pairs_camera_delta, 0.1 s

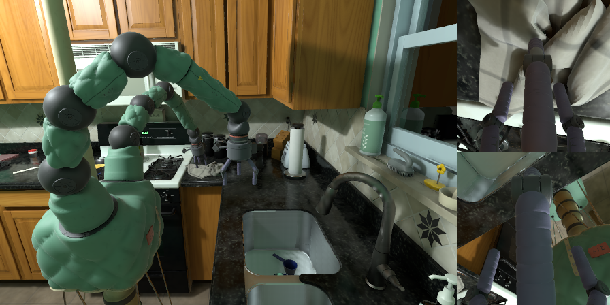R 38 102 860, 2 95 30, -2 30 -95, 102. L -187 78 1640, 13 85 52, 38 44 -82, 58. Camera 842, -2 -95 -30

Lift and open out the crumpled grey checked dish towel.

R: position x=+0 y=+0 z=+0 rotation rx=+0.1 ry=+0.0 rz=-0.1 | L: position x=+0 y=+1 z=+2 rotation rx=-0.7 ry=-0.1 rz=+0.3
